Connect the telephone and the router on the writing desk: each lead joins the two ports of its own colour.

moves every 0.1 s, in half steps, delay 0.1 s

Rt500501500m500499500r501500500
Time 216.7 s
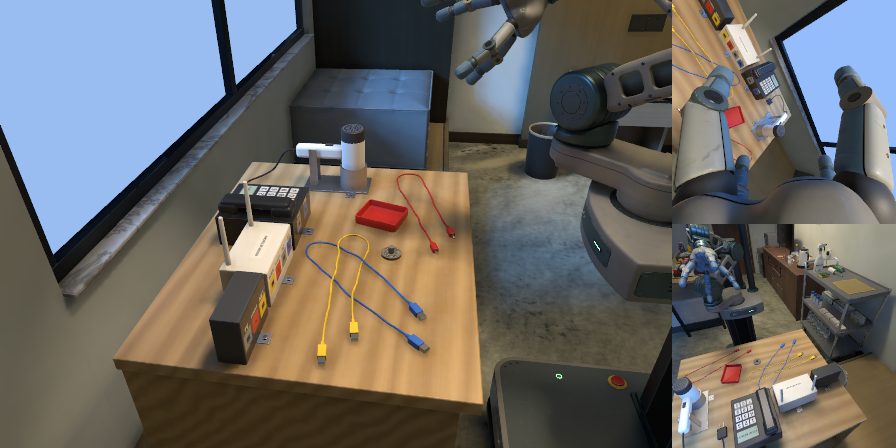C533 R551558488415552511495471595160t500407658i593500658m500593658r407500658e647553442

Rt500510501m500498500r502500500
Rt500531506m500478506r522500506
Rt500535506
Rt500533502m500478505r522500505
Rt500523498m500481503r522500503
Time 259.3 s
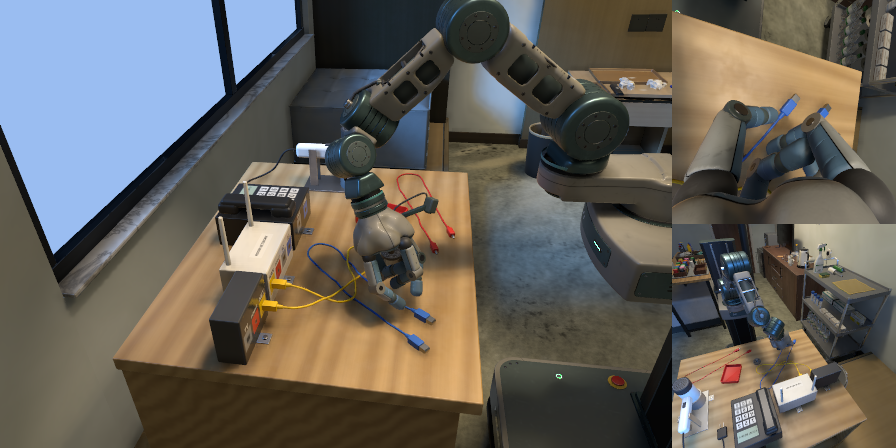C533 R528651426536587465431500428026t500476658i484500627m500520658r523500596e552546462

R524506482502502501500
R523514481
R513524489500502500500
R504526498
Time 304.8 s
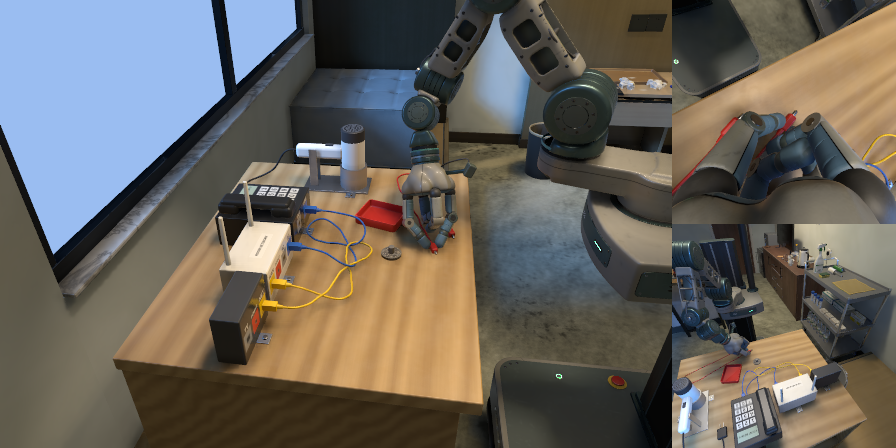C533 R547655475509586451401501484007t500490660i484500627m500516659r523500596e572536500

hold
hold
hold
Rm500480489
Rt500517491
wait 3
R494506499
R494500499501502503500
R494488494501504503500
R497470489500506500500
R496446479500510500500
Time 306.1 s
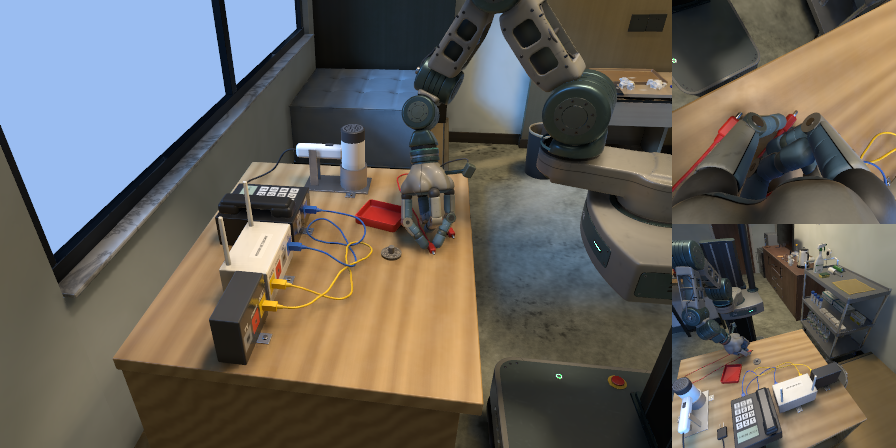C533 R546655474508587451401500486007t500491660i484500627m500517659r523500596e573535499

R494432471500516500500
R493436457501526498500
R491452448501534498500
R488470445501536498500
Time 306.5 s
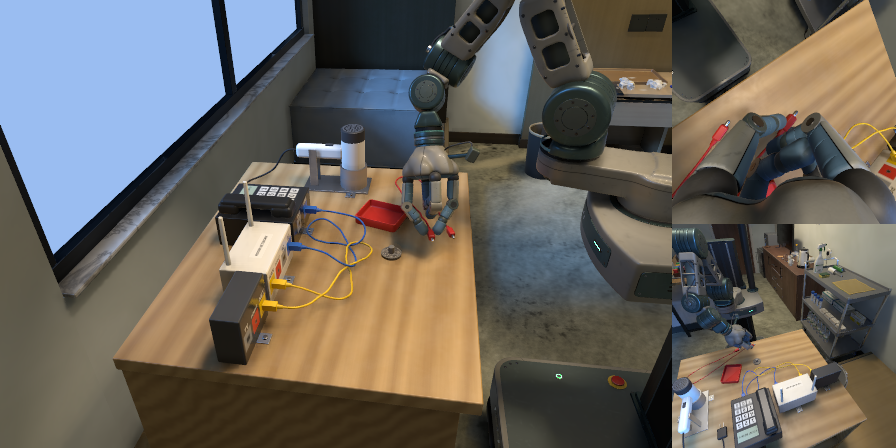C533 R545642468502587451400501498007t500491660i484500627m500517659r523500596e582527491

R488484445501536498500
R488492445500538500500
R488498449500536500500
R487500462501530498500e513494482
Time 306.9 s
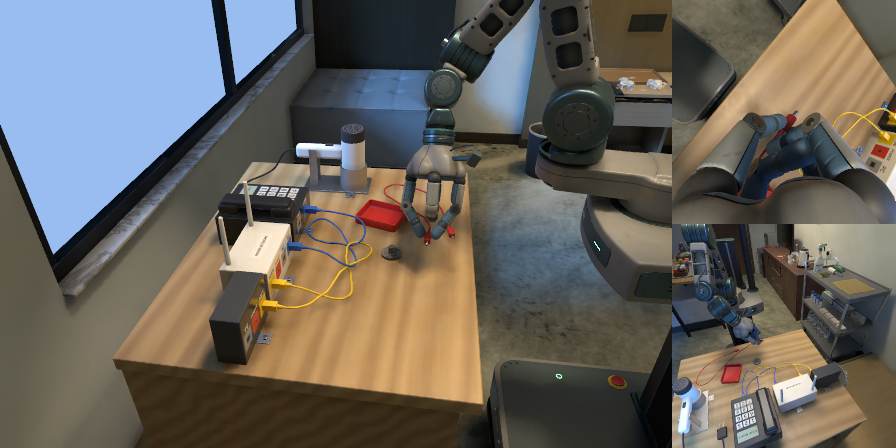C533 R542638456489588453403502526007t500491660i484500627m500517659r523500596e589523480

R488500470501524498500e513498510
R491500476500520500500e513500517
R489498475500522500500e510500506
R480498467500530500500e507498488
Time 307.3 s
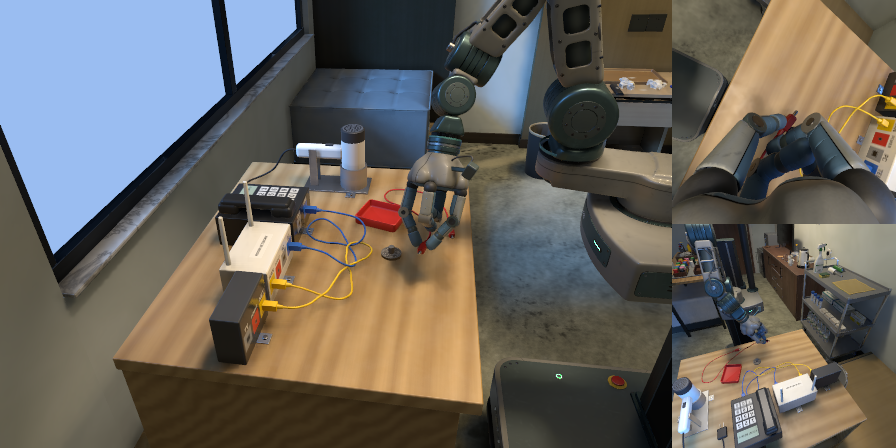C533 R539638450482588456409503542007t500491660i484500627m500517659r523500596e591522479

R471500467500536500500e503498479
R467500469501536498500e499500474
R459498474501536498500e493502473
R454498480501538498500e488502472
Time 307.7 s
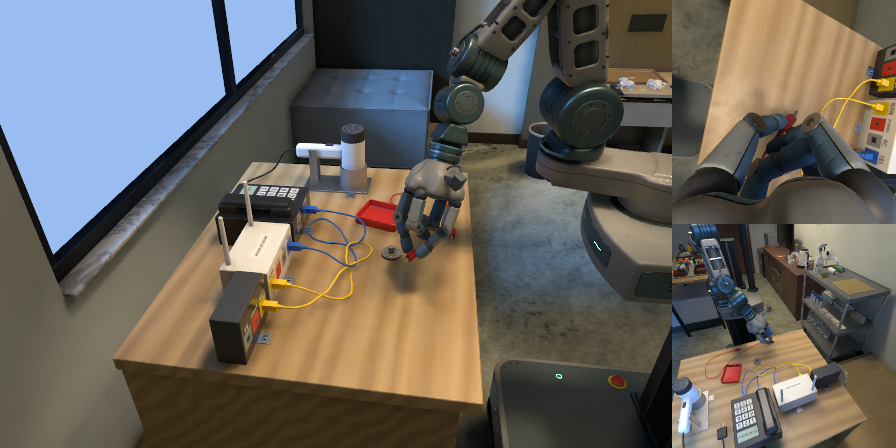C533 R533638443472589463423503564007t500491660i484500627m500517659r523500596e592522476

R451500485501538498500e484504472
R446500489500538500500
R442500492500538500500
R438500496503538499500
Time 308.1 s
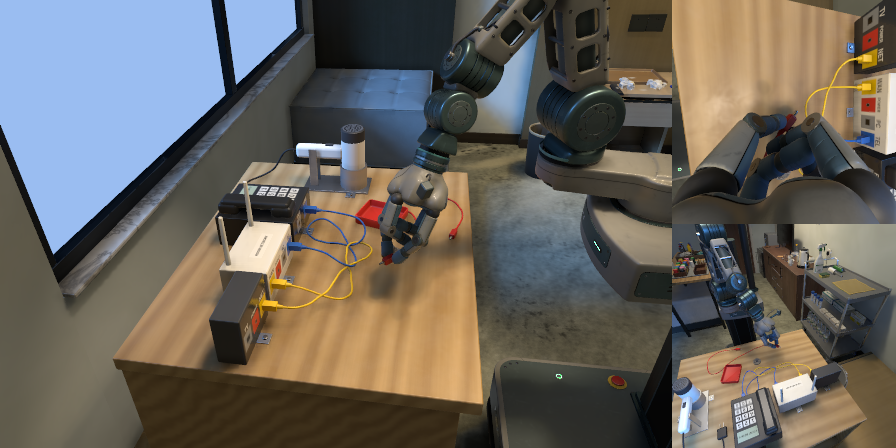C533 R523638440465589472444504582007t500491660i484500627m500517659r523500596e588523470

R437498498503538499500
R438498499503538499500
R437500501501538498500
R436502500501538498500
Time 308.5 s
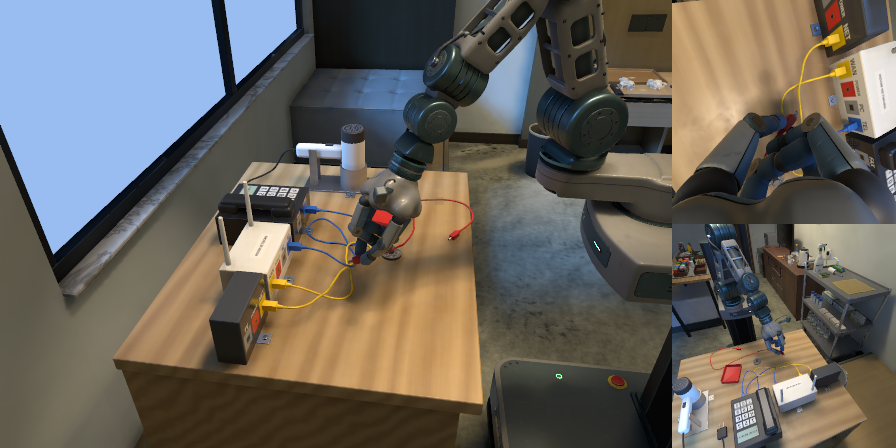C533 R511638439460590482465503594007t500492660i484500627m500518659r523500596e582525462

R434506499503536499500
R436514500503536499500
R436522502503536499500
R441530503502532501500
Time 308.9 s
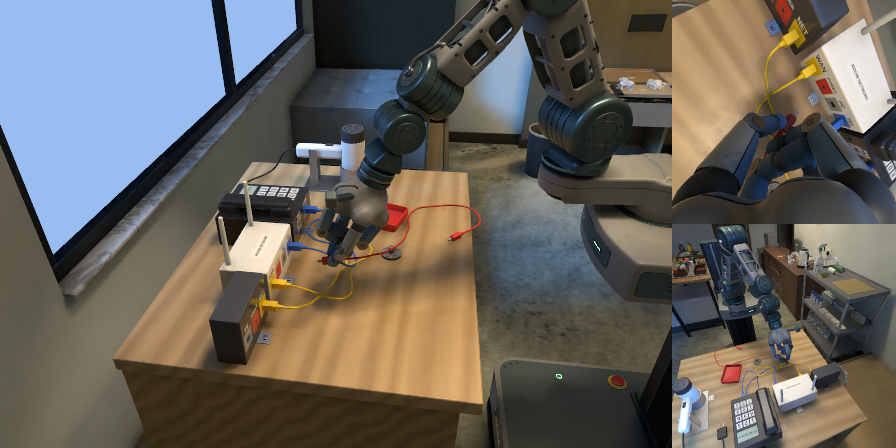C533 R497639440458591494492503600007t500492660i484500627m500518659r523500596e572529454

R450532503502526501500
R462530506502520501500
R476524505500514500500
R489512503
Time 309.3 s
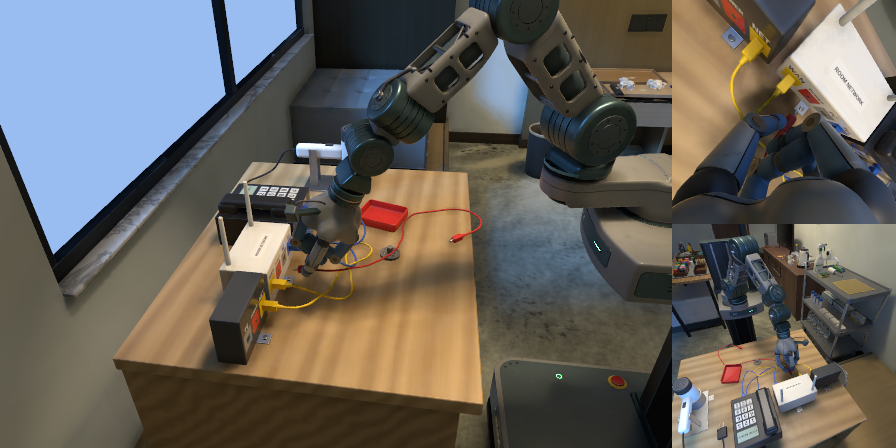C533 R484646441459591505516501599007t500492660i484500627m500518659r523500596e562537448

hold
hold
hold
hold
